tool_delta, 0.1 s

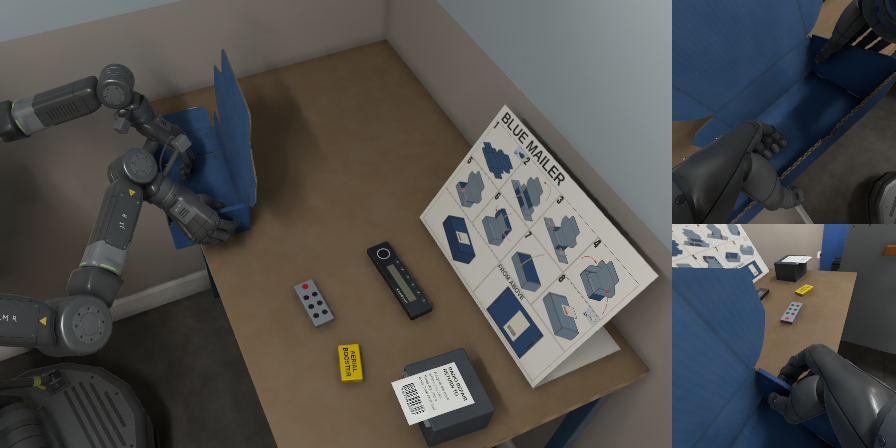R -213 1032 836, 45 75 48, 56 19 -81, 14, tips 21 30 124, 21 59 125, 5 58 125, -13 56 122, -28 54 110. L -369 1056 987, -19 96 -20, -97 -22 -11, 61, tips 15 -7 124, 21 -84 125, 4 -81 124, -12 -78 121, -27 -82 110. Base. Camera 1941, 0 78 62, 100 0 0

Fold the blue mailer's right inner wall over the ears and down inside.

R514502505496500495486t498502499i500500500m500499500r500500499l500504500 L498503516495502499501t500498501i500497500m500497501r500497501l500500500 B500500500
